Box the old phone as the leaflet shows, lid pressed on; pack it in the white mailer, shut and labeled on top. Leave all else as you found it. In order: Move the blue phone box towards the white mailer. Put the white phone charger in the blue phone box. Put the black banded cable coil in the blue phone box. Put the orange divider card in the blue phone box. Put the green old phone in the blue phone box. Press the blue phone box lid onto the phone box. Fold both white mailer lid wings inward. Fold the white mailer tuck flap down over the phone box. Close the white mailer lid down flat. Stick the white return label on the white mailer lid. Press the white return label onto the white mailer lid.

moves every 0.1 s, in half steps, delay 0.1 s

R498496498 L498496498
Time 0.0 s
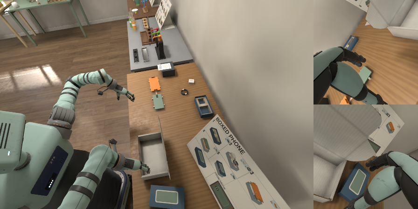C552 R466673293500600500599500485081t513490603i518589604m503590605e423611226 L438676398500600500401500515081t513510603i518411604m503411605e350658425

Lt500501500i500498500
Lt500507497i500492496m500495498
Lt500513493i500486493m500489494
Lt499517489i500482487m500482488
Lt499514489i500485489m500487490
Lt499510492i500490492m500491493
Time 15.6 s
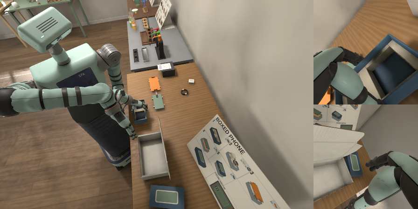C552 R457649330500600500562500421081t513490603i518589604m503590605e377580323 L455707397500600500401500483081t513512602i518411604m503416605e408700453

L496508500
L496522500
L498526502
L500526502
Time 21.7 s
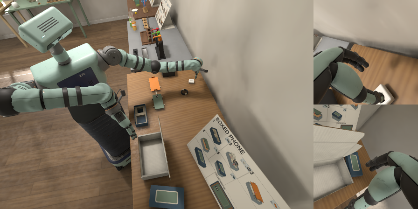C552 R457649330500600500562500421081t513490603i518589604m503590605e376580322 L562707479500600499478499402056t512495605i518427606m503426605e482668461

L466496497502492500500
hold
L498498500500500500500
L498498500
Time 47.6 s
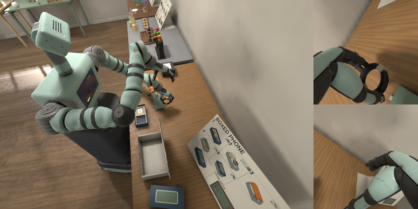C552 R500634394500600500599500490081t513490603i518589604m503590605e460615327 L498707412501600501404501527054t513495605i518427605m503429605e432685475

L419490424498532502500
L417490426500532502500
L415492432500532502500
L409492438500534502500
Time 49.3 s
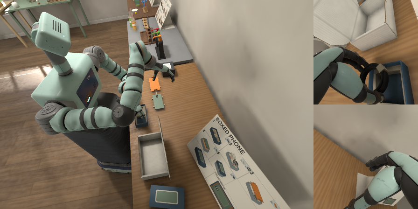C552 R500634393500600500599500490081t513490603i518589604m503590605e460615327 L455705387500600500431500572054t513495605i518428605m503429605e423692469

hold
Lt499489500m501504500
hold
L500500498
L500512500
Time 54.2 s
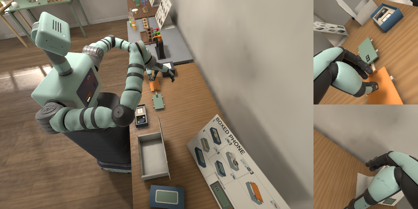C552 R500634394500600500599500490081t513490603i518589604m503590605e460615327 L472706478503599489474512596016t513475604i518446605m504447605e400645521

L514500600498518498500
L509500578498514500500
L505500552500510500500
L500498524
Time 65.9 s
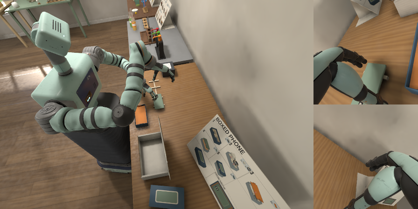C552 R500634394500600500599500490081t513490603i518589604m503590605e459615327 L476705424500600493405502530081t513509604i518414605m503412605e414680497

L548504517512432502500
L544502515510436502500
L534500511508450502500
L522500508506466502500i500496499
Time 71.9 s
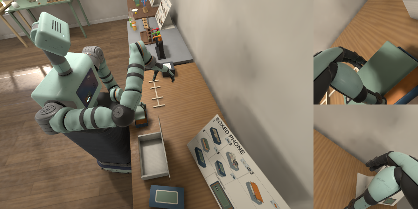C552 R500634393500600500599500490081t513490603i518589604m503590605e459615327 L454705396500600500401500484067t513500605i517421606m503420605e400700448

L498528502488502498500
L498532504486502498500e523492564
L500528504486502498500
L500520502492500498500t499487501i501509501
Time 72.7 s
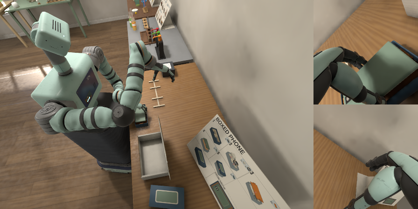C552 R500634393500600500599500490081t513490603i518589604m503590605e459615327 L454715396502599490401501486067t512501605i518422606m503421605e405699462

L498500506
hold
hold
Lt501486501i499508501m500504500
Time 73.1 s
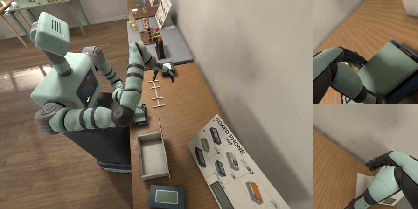C552 R500634393500600500599500490081t513490603i518589604m503590605e459615327 L454715396502599490401500486067t512501605i519422606m504421605e405698463

hold
L498500502t501489501i499506500m500503500
Lt500496500i500502500m500501500
L500498502t499500500i500499500m500499500
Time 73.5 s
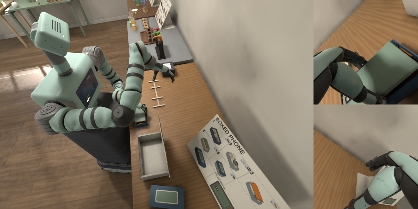C552 R500634393500600500599500490081t513490603i518589604m503590605e459615327 L454715397502599490401501486068t513502605i518421606m504421605e405698463

L500496502t499501500i500499500
Lt499502500i500498500m500497500
L500494500t499502500i500498500m500497500
Lm500496500
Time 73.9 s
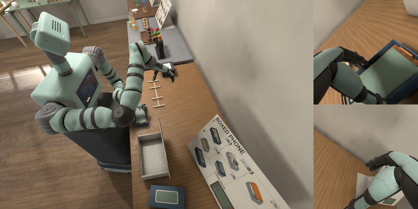C552 R500634393500600500599500490081t513490603i518589604m503590605e459615327 L454714397502599490401500486072t512504605i519419606m504420605e404699463

Lt500500501
L498490498m499496500
L498466500
L498444500t501500500i500499500m499497500e493508464
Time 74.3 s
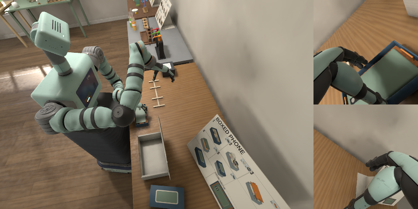C552 R500634393500600500599500490081t513490603i518589604m503590605e459615327 L454711397502599490401500486074t512504605i519418606m504416605e403699461

L498440498i500498500m500499500e493506456
L498448498t500502500i499498500e491506456
L498470500
L498490500
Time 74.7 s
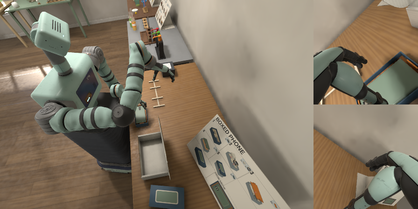C552 R500634393500600500599500490081t513490603i518589604m503590605e459615327 L454701397502599490401500486078t512506605i518416606m504415605e402700453

hold
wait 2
L498498498
hold
hold
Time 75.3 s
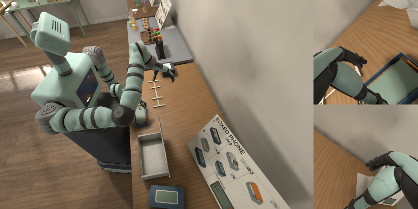C552 R500634393500600500599500490081t513490603i518589604m503590605e459615327 L454701397502599490401500486078t512506605i518416606m504415605e402700452

L498496498
hold
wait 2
Rt500497499i500504498m500501499
Rt500490495i500511494m500507496
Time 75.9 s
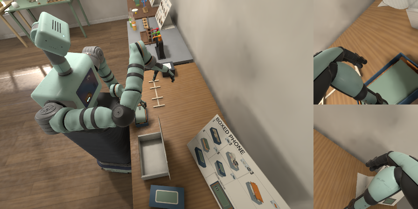C552 R500634393500600500599500490081t513489603i518590604m503590605e459615327 L454701397502599490401500486078t512506605i518416606m504415605e402700452

Rt500484491i500516490m500515491
Rt499483488i500518488m500518488
Rt499488490i500515489
Rt499493493i500511490m500509493
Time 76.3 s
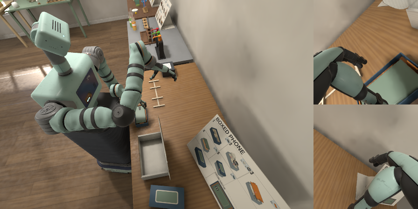C552 R500634393500600500599500490081t512472592i518605596m503607594e459615327 L454701397502599490401500486078t512506605i518416606m504415605e402700452

Ri500508492
Rt501499498m500502498
Ri500500498
L502498502500502500500
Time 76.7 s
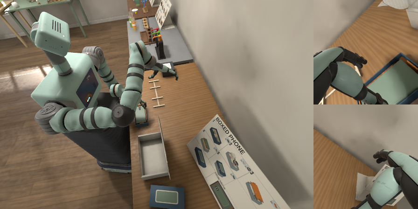C552 R500634393500600500599500490081t512469589i518612589m503611591e459615327 L454701397502599490401500486078t512506605i518416606m504415605e402700452

Ri500498501 L516496516500508496500
L535492533502514494500
L549490551504520492500
L559490561504524488500e566456613
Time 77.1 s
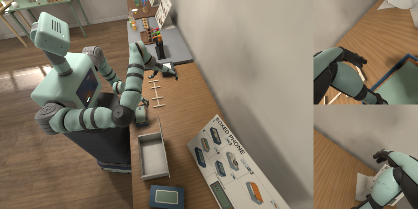C552 R500634393500600500599500490081t513469589i518610590m503611591e459615327 L463700405505599491400505498078t512506605i518416606m504415605e409698463

L565488563504526488500e566438625
L565486563504526488500
L565486563506526488500
L563488563506526488500
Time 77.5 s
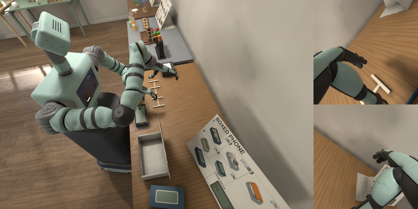C552 R500634394500600500599500490081t513469589i518610590m503611591e459615327 L476698417512599493402513516078t512506605i518416606m504415605e420683489

L561488561504526488500
L555488555504524490500
L543490543502518492500
L531492527500512494500
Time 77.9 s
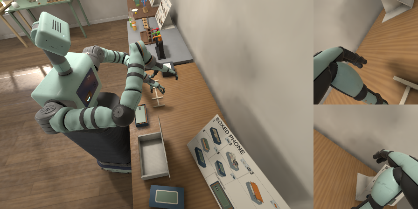C552 R500634394500600500599500490081t513469589i518610590m503611591e459615327 L489697430518598493408519533078t512506605i518416606m504415605e422668503

L514494514500506496500
hold
L498496498
hold
B500499501
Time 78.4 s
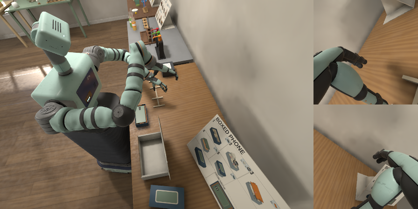C552 R500634393500600500599500490081t513469589i518610590m503611591e459615327 L491696432519598492409521535078t512506605i518416606m504415605e421666505

B498494510
B496484526
B493474543
B492467555
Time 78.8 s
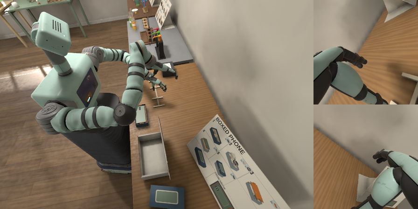C552 R498634397500600499600500495081t513469589i518610590m503611591e462615327 L488697434519598493407521530078t512506605i518416606m504415605e411666502

B491463560
B491464558
B492470550
B495479535
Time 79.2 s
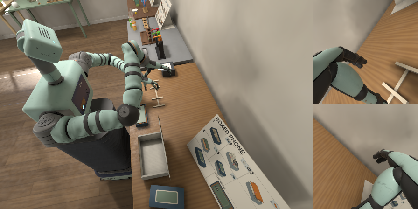C552 R489634401500600500599500512081t513469589i518610590m503611591e466615328 L473696436521598497403521514078t512506605i518416606m504415605e386666492

L500502506500500500500 B498490517
hold
hold
hold
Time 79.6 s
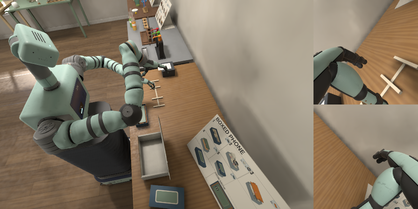C552 R488634403500600500599500517081t513469589i518610590m503611591e467615329 L470696437520598498403521509078t512506605i518416606m504415605e382666489

L496494496
hold
hold
hold
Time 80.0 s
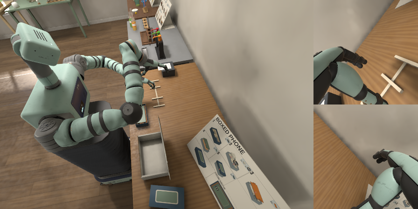C552 R488634403500600500599500517081t513469589i518610590m503611591e467615329 L469696437521598498403521509078t512506605i518416606m504415605e382666489

hold
hold
R493500468500494498500t500501502i500498501m500498501
R491502434498488498500t500504505i500495504m500495504
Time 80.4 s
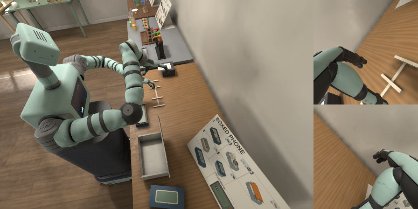C552 R488634403500600499598500518081t513469589i518610590m503611591e468615326 L469696438521598498403521509078t512506605i518416606m504415605e382666489

R488504410498482498500
R486504396496480496500t500504503m500496504e508530404
R486506392496480496500t500503502i500496504m500496504e500536400
R486506392496478498500i500496503m500495503e492538396
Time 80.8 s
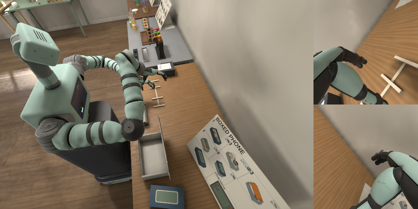C552 R485636383504600498595497531081t513473593i517605593m503606595e469621305 L469696437521598498403521509078t512506605i518416606m504415605e382666489

R484506392494478498500i500496503m500496502e484538396
R484506392494478496500t500502502m500498502e474542398
R486506392494480496500t500503502m500499501e466544401
R486508390494480498500t500501501i500498501e456546403
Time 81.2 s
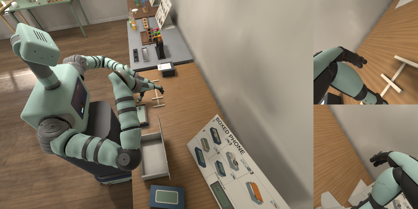C552 R482638361507600496589495546081t513476595i517601597m503602598e463630283 L469696438521598498403521509078t512506605i518416606m504415605e382666489

R484508390496478498500t500509505i500492504m500495502e444550403
R486506392496478496500t500501500i500499500m500499500e436550411
R486506392494478496500i500502500m500501500e431552421
R486508394494480496500t500497498i500504498e427554431
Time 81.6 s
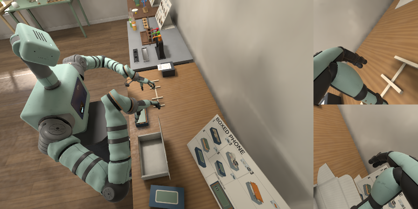C552 R479640337511599495580494560081t513481598i517597599m503599599e450642263 L469696437521598498403521509078t512506605i518416606m504415605e382666489

R486510394494480496500e423558443
R488516394494478496500e423564457
R492522396494476496500e425568473
R496530398494476496500e430568487
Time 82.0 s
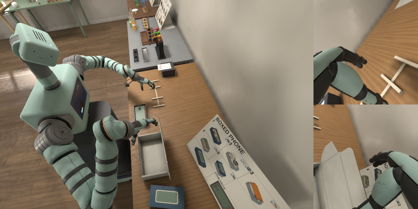C552 R477644312516599494567494574081t513478597i517600597m503601599e433656254 L469696437521598498403521509078t512506605i518416606m504415605e382666489

R500540402494476496500e438568501
R504552408494474496500e446568513
R512562416492474496500e456564525
R517570424492474494500e467556531
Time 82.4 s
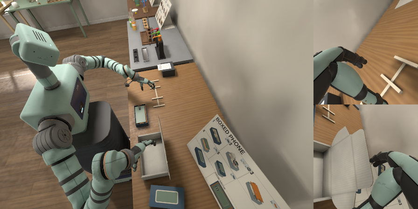C552 R478655291521598494551494586081t513478597i517600597m503601599e421671257 L469696437521598498403521509078t512506605i518416606m504415605e382666489

R519578434494474494500e468546527
R523586444494476496500e477540530
R527588451494478496500e487534532
R531592459494478496500e499532540
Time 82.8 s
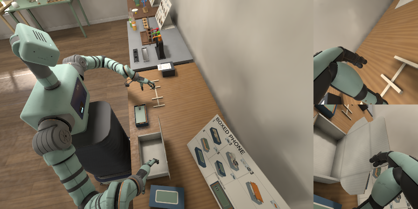C552 R483671280524597495536496593081t513478597i517600597m503601599e416680264 L469696437521598498403521509078t512506605i518416606m504415605e382666489

R531594467494478494500e505528540
R533594471494478494500e511522540
R532592473494480496500e521518544
R530588473496482496500e529514547
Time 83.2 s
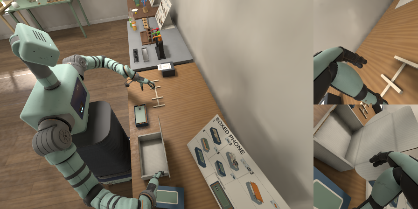C552 R491692272528596496519498598081t513478597i517600597m503601599e418685272 L469696437521598498403521509078t512506605i518416606m504415605e382666489

R524570482496484496500e529508539
R516548488496488496500e523504528
R506524494
hold
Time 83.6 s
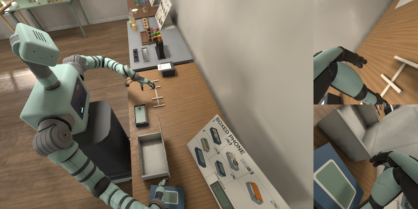C552 R495706268531595498509499600081t513478597i517600597m503601599e423686278 L469696437521598498403521509078t512506605i518416606m504415605e382666489

hold
hold
hold
hold
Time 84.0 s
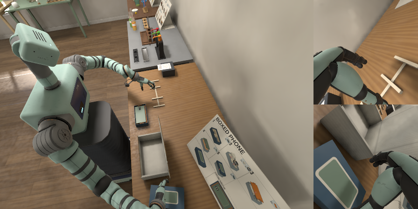C552 R495706269531595497509500600081t513478597i517600597m503601599e423686278 L469696437521598498403521509078t512506605i518416606m504415605e382666489

hold
R500496502
hold
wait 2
R496524502
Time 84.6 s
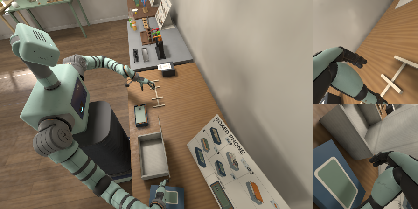C552 R496706269531595497509500600081t513478597i517600597m503601599e423686278 L469696437521598498403521509078t512506605i518416606m504415605e382666489

R496548504
R498554506
R498550504e505510530
R498546502e506506524
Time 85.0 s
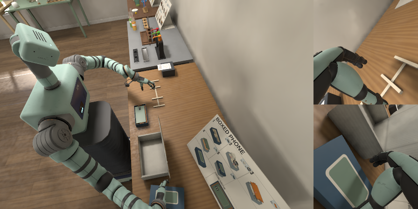C552 R495717270531595498509500600081t513478597i517600597m503601599e423689284 L469696437521598498403521509078t512506605i518416606m504415605e382666489

R498536500e504504516
R498518500
R498504500
hold
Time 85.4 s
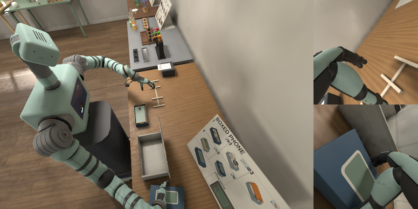C552 R495723270531595497509500600081t513478597i517600597m503601599e423689286 L469696437521598498403521509078t512506605i518416606m504415605e382666489

hold
Rt500502501i500498501m500496502
Rt500504503i500496503m500494503
Rt500504503m500494503
Ri500496503m500495503
Rt500503501i500495503m500496503
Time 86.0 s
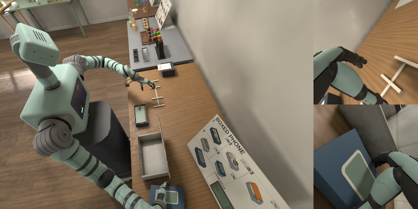C552 R495723270531595497509500600081t513481599i517597600m503596601e423689286 L469696437521598498403521509078t512506605i518416606m504415605e382666489

Rt500501500i500494503m500496502
Rt500497498i500499500m500495502
Rm500495501
Rm500496501
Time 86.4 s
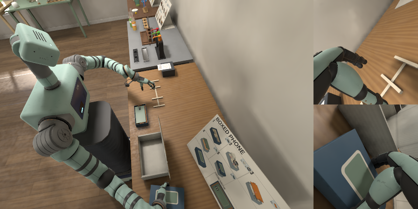C552 R495723270531595497509500600081t513481598i517594601m503591604e423689286 L469696437521598498403521509078t512506605i518416606m504415605e382666489

Rm500497501
Rt500502501i500499500m500501500
Rt500506503i500497501m500501500
Rt500510504i500494502m500499500
Rm500497500
